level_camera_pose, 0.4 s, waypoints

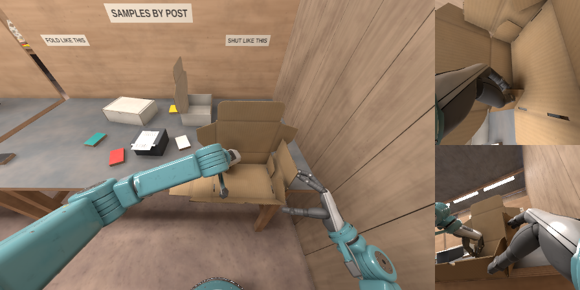R 222 410 213, -84 19 50, 29 -63 72, 96, tips 15 -12 123, 21 105 124, 4 106 125. L 24 454 344, -28 89 36, -80 -1 -60, 0, tips 15 -40 124, 20 -52 125, 6 -51 124. Base. Head 0 45. Camera 1274, 0 71 71, 100 0 0
R556603303416519550529437572096t500500500i500500500m500500500 L506613336472589536420499440000t500500500i500500500m500500500 B500500500 E500500

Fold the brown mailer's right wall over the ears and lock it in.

R555603304415519550528437573096i500502500 L505617336471589535420498440000t505467483i499522488m499510495
